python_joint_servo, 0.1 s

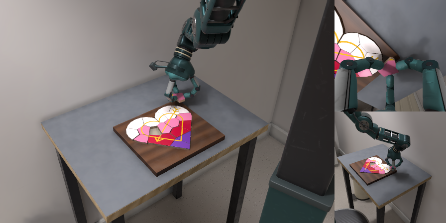R joints 50 31 40 27 -101 42, 371 -274 46, 0 -1 -100, -7 -100 1, 31, tips 0 -25 136, 19 11 136, -20 12 136. Torso joints 830. Base. Camera -137 568 731, 44 -66 -61, -83 -55 0
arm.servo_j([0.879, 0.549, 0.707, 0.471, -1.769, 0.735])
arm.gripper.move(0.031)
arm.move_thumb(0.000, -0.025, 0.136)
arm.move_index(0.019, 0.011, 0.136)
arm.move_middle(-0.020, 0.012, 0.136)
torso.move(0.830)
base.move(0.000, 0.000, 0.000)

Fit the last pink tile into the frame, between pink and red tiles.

arm.servo_j([0.814, 0.584, 0.643, 0.304, -1.856, 0.453])
arm.gripper.move(0.016)
arm.move_thumb(0.000, -0.020, 0.133)
arm.move_index(0.013, 0.006, 0.132)
arm.move_middle(-0.013, 0.005, 0.131)
